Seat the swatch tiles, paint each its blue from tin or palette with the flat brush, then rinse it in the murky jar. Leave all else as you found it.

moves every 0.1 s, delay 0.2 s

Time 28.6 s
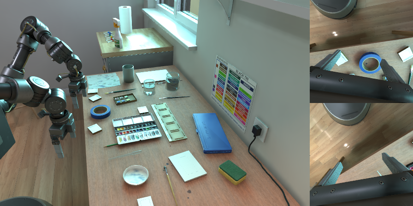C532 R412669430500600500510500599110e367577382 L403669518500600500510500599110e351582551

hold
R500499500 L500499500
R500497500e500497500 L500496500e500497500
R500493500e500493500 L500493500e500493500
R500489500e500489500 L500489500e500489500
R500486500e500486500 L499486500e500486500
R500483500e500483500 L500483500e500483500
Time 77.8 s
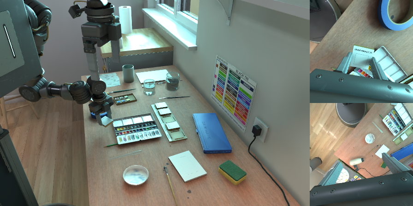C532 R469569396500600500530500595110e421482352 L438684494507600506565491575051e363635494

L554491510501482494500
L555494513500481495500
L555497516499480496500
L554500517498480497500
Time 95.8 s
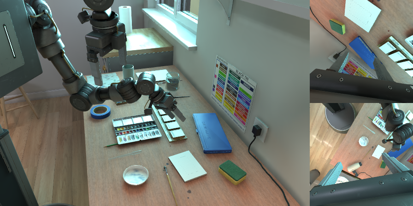C532 R471575403501599513547488588110e428489346 L526654458562579501450539577070e422638477

R507514529519527506500e520534477
R509513530520530508500e519538476
R511510530523532511500e518543475
R512507529524534514500
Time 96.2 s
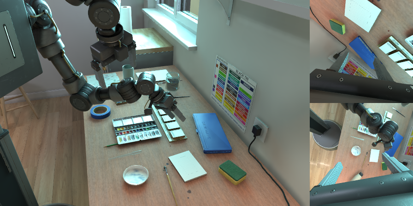C532 R474581414503594535573474563110e435501338 L526654458562579501450539577070e422637477

R515504526526538518500
R518502523528540522500
R521501517529541525500
R525500509531542528500
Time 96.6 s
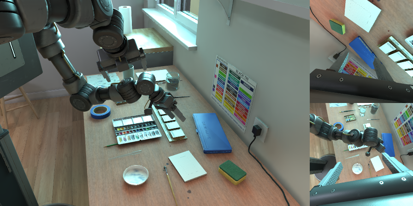C532 R478585425509581558595475520110e442519329 L526654458562579501450539577070e422638477

R528500501532542531500e499558474
R531502493533543534500e495562477
R532504484534542535500e491561479
R534510475535543537500
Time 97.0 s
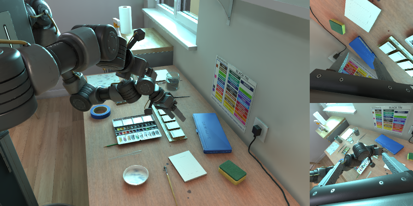C532 R489585430527555579586524454110e444544319 L526654458562579501450539577070e422638477

R534517466536542538500
R532522458537542537500
R528529451537541536500e474557484
R522535446536540534500e471551485
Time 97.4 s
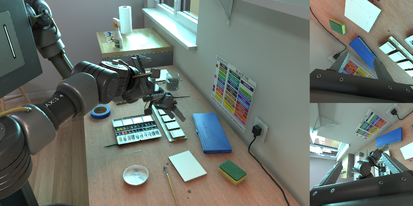C532 R503589421552536577524581447110e439569311 L526654458562579501450539577070e422638477

R517540442536539532500e469548487
R511543441535538530500e467546490
R505547440534538528500e466542491
R499547442530536524500e467536493
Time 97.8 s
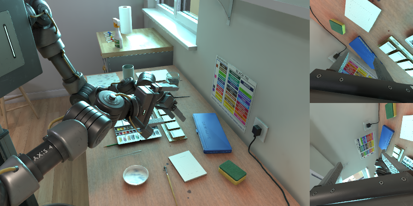C532 R513602399576532557462592500110e427590305 L526654458562579501450539577070e422637477

R494548444528535522500e467533493
R489546447526533519500e468529495
R486542451523530516500e470524495
R483539456520528514500e473520496
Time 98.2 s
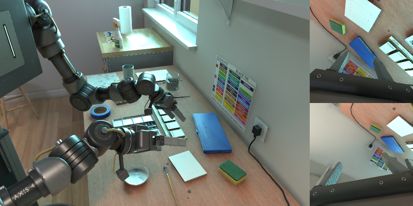C532 R513622375586542530449560561110e413606301 L526654458562579501450539577070e422637477

R482535461516525512500e476517496
R483530468513521509500e479514498
R485525474511518507500e482511498
R488519480509514505500e487507498
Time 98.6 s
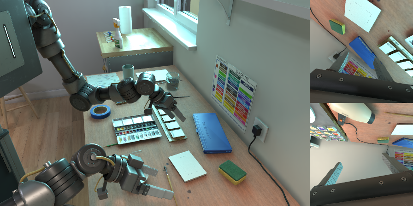C532 R506638356584553510471529591110e402615299 L526654458562579501450539577070e422638477

R491513486506510504500
R494507492503506502500
hold
R500500499
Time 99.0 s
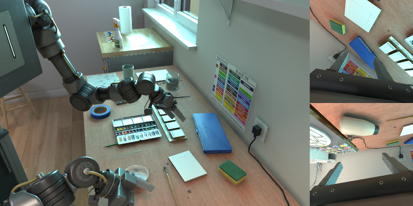C532 R501647347581559500489514598110e396618299 L526654458562579501450539577070e422637477

R500500500
hold
hold
B496500500
B485500500
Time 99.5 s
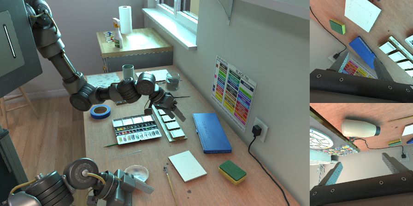C532 R500648347580560499491513599110e395619299 L526654458562579501450539577070e422637477

B470500501
B455500503
R495496502 B445500504
B441499503
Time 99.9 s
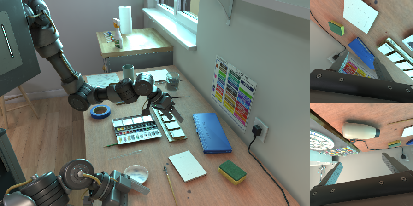C532 R495649347580560499492513599110e389619300 L522655458561579501450538578070e417637478

B444499503
B450499501
B462500499
B478500499
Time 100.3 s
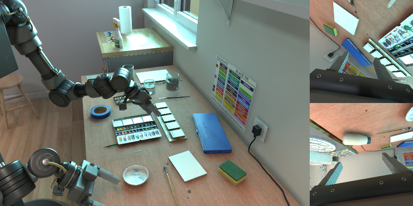C532 R472647356580559499491513599110e368619308 L498653467562578501450539577070e395637486

B492500502
R504503499500500501500 B499500509
B501500518
B501500530
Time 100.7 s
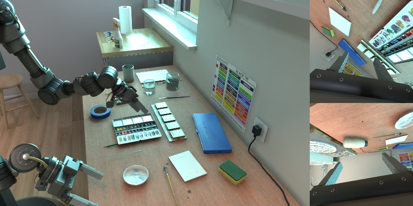C532 R461647359581559499491513599110e358619311 L487653471562578501450539577070e384638489

R498498502 L497498502 B500500541
R499498503 L497499503 B499500551
B500500560
B500500568
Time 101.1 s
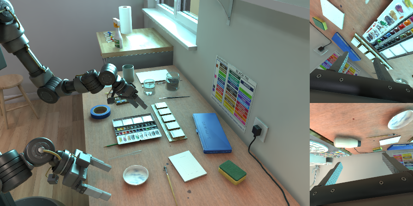C532 R468648371580560506483513598110e367619315 L484654484562579506443539573070e379637495

B500500574
L500500501 B500500579
R498499501500499500500 B500500582
R499499501 B500500584
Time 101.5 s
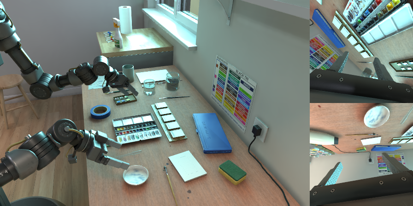C532 R475648400577560521465513593110e387619326 L470654514559579518431539561070e364638504

B500500582
B500500580
B499500577
B499500572
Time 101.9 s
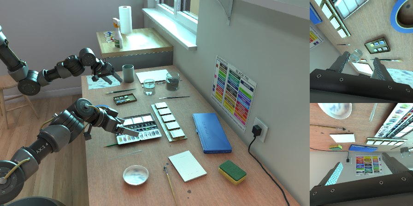C532 R476648439570560539443513581110e409619345 L444654548553579531418539543070e344638513

B500500566
B500500556
L501500499 B500500548
R501500498 B500500539
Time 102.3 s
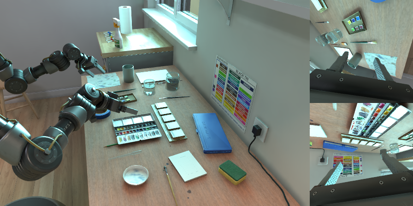C532 R470647472560560553427513567110e423619366 L415654572546579542411539524070e325638516

B500500527
R500500498 L501499499 B500500515
R501500498500501500500 L502499499 B501500506
B507500501
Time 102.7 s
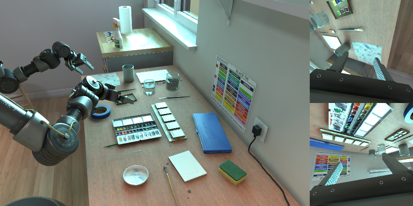C532 R463648489553560559420513558110e429619379 L397654582541579547409539514070e314638517

B516500499
B526500499
B536500499
B545500499
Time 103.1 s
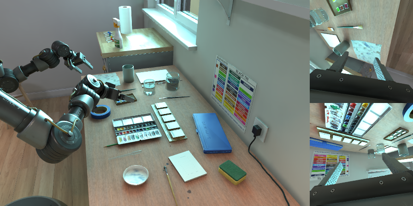C532 R465647491553560560420514558110e432619381 L398653584540578547409539513070e316638519

B553500499
B558500499
B564499499
B567499499
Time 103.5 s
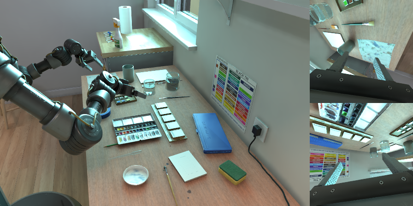C532 R480647501553560560420514558110e447619390 L413654593540578547409539513070e331638528

L501501500 B571500501
B573500503
B573500501
B571500499
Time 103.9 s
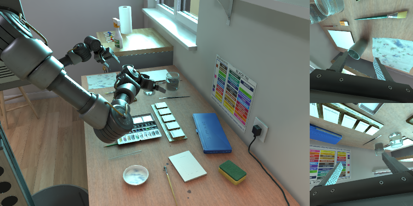C532 R504647515553560559420513558110e471619405 L437654607540579547409539513070e355637542

B568500500
B563500500
R498499499 B558500500
B552500500
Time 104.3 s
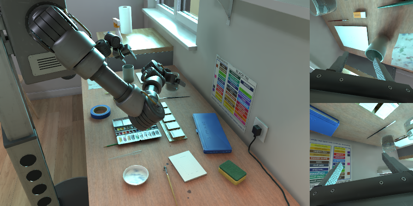C532 R527648529553560559420513558110e496619420 L460654622540579547409539513070e380637558

B544500500
B535500500
B525500500
B515500500
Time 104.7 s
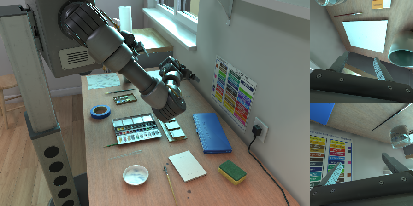C532 R548648542553560559420513558110e515619432 L482654635540579547409539513070e399637569

B506500499
B501500489
B500500471
R501500498 L501499498 B500500452
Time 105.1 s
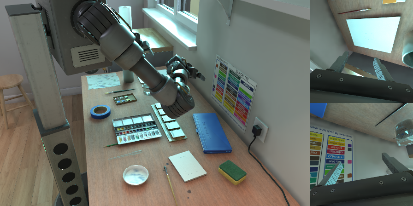C532 R554648546553560559420513558110e521619435 L488654639540579547409539513070e405637573

L503500498 B500500440
L503500498 B500500435
B500500440
B500500451
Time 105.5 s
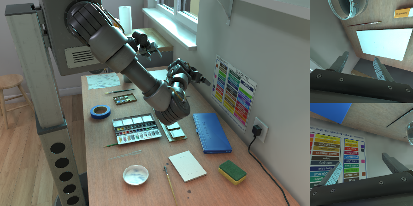C532 R561648528560560552427514567110e515619422 L506654628545579542411539524070e416638573

L498499502 B500500468
L499500502 B500500486
R500500502 L498500503
hold
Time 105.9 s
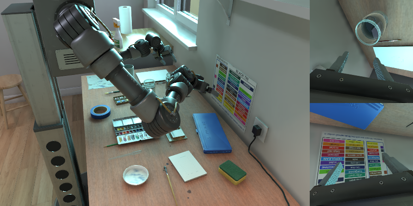C532 R566648505567560543438513577110e505619407 L527654612551579535415539536070e429637571

L499500500
hold
hold
hold
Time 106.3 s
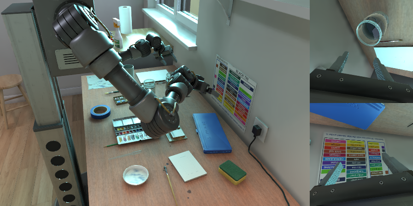C532 R566648505567560543438513578110e505619407 L527654612551579535415539537070e429638571

hold
R501504498499503502460 L501500497502503499460
R502509496498506504500 L502500493505506499460
R504515493497510507500 L504500488508510498460
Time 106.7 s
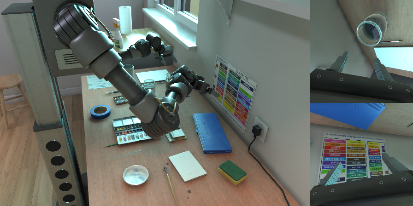C532 R566648505567560543438513578110e505619407 L527654612551579535415539537070e429638571

R504518491496513509500 L505500487510512497460
R504520489495514511500 L505500486511514497460
R502520489495513511500 L505500487511515497500
R501520489496513513500 L505500488511515496500
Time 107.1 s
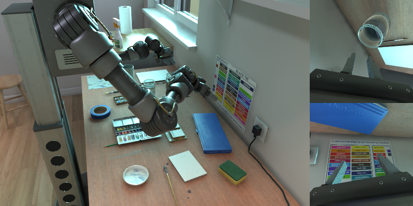C532 R568653502566568532448511584079e503621412 L528654608558574536422537551025e425638571

R501519489497512514500 L505500488511515496500
R502518489498511515500 L505500489512515497500
R503517490498511515500 L505500489512515497500
R503518490498511516500 L505500489511515497500
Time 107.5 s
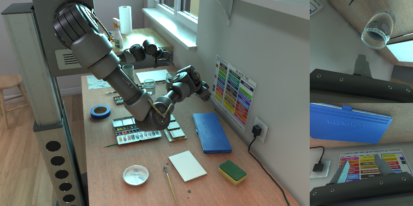C532 R569661498557580517462508592070e498626423 L530654603568565534436530571000e419639572

R504519490499510516500 L505500489511516496500
R505522490499510515500 L505501489511516497500
R506525490499511515500 L504501489511515497500
R505529489499512515500 L505500488511515497500
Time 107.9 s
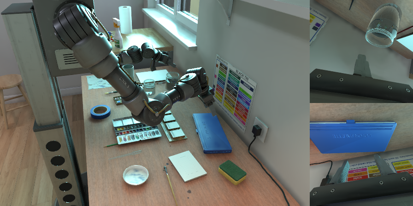C532 R570669494540591508475502597070e494628435 L532654599578557528454519587000e414638576

R505530490499511514500 L504501488511515497500
R502526492499509510500 L504502487511516497500
R502518494499506507500 L504502487511515497500
R500510497 L504501486511515497500
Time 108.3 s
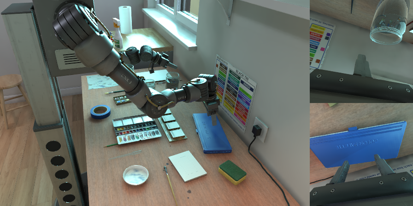C532 R572681489520598502490500599070e499623443 L534654594585549519475506597000e410637581

R500502499500501501500 L503501486511515497500
L503501485511516498500
L503501485511515498500
R500500500 L504501485511515497500
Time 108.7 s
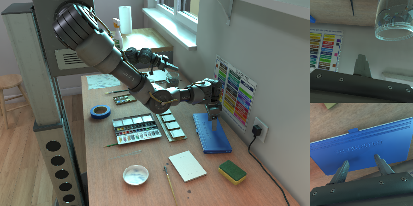C532 R572686488514599501495500600070e501620445 L536655588590544507496491600000e409635586

L503502485511515497500
L503502486511515498500
L502502487510514498500
L502502490508512498500
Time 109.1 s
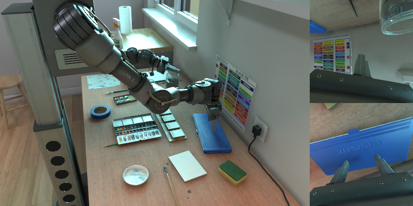C532 R572685488514599501495500600070e501620445 L537655583591540496514477596000e410632591

L501501494505508498500
L500500496503504499500
hold
hold
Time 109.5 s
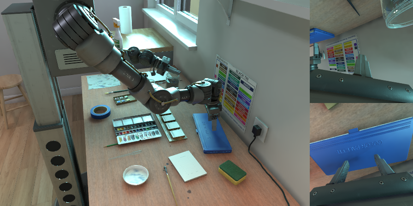C532 R572685488514599501495500600070e501620445 L538656578591539484531464588000e411630595

hold
R501506499
R501512498
R501514498
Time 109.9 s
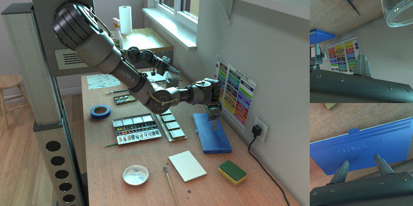C532 R572686488514599501495500600070e501620445 L538656577591539483532462587000e411630596

R500512499
R500510500 L500500500
R498509500
R492505500500499500500
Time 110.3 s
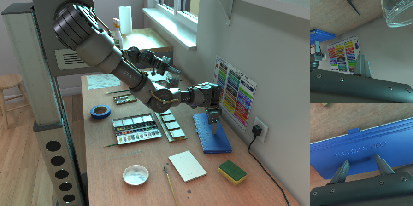C532 R573691487514599501496500600070e502619445 L538656577591539484532462587000e411630596

R484505500
R479505500
R479505499
R485504499
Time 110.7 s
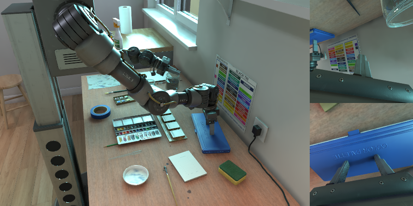C532 R569692488515599501495500600070e500622444 L538656577591539484532462587000e411630596

R493501499500500501470
R496494499500500499500
R493486499500500497500
R479487497500500491500
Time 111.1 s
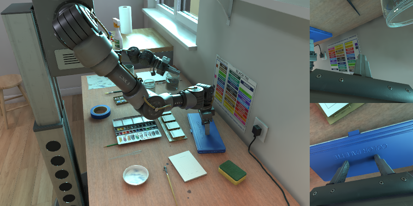C532 R564692488514599501495500600070e495626443 L538656577591539484532462587000e411630596

R464493496501501485500
R453498497501500481500
R455499499501500481500
R463503499501500486500
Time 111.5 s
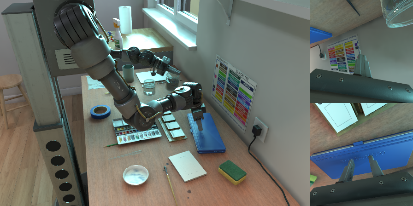C532 R554687487530596501496500600040e485633434 L538656578591539483532463587000e411630596

R475505499501500491500
R488503499501499496500
R495502499
hold
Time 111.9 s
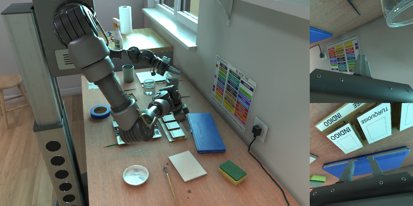C532 R541688486547589502495500600040e485633415 L538656577591539484532462587000e411630596

R500500500500500500500
hold
hold
R504506501e505498501
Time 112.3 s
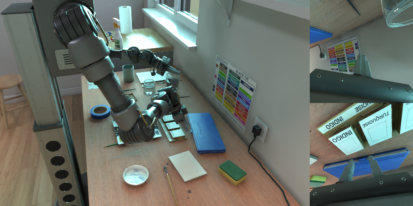C532 R540688486547588502495500600040e485633413 L538656577591539484532462587000e411630596

R507513501e506497503
R510516501e505498505
R509515501500499500500e502499505
R505509501
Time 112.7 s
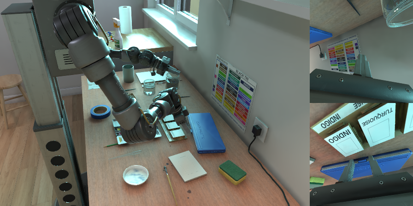C532 R542691486547588502495500600040e487632414 L538656577591539484532462587000e411630596

R502503500
R500500500
R500500499500500500482
hold
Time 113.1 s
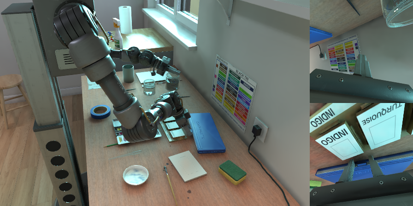C532 R544695487547588503494500600040e487632416 L538656577591539484532462587000e411630596

hold
hold
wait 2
R502492501501500497500
R505483501501500493500 L501500498500501500500
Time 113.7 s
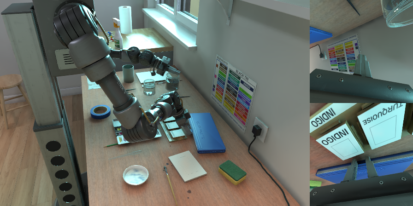C532 R544695487547588503494500600024e487632415 L538656577591539484532462587000e411630596

R509472501501500487500 L505499491502503499500
R513466501501500484500 L511498482505506499500
R519463501501500482500 L518498469508510498500
R523465501501500483500 L524498459510513497500
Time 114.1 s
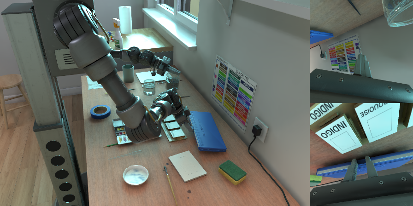C532 R546689487555583503494500600024e493629412 L538656576591539482533462586000e412630595

R526469501501500488500 L527498453511515496500
R525474502500500494500 L526497453512516496500
R519482503500500503500 L522498458511514497500
R515485503499500509500 L520498462509512498500
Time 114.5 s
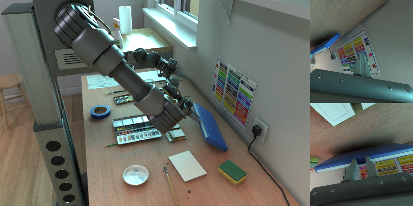C532 R555674487572569505494500600024e510615411 L548656561588538472545449574000e424630592

R513489501499500513500 L520499464509512498500
R516490500499500514500 L521498462510513497500
R518492499499500516490 L523498459510514497500
R520491499499501517490 L525498457511514497500
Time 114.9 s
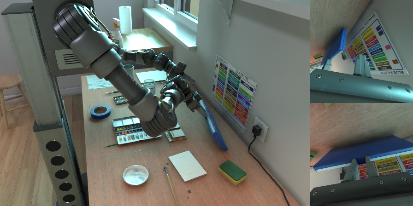C532 R562668488565576504494500600024e502623413 L556655545584539462555438556000e437629588

R521492499499501517490 L525498456511514497500
R522493500499501518500 L526498453512515497500
R521494501499500518500 L525499454512515497500
R521496501499500518500 L525499455512516496500
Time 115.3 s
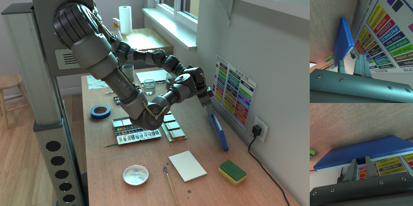C532 R570665488544590502494500600024e493629431 L566654527577542452560428534000e453624581

R519497501499500516500 L523501460511514497500
R515497501499501512500 L517506470508510498500
R510497501500501508500 L508511483504505499500
R504497501500500504500 L501509494
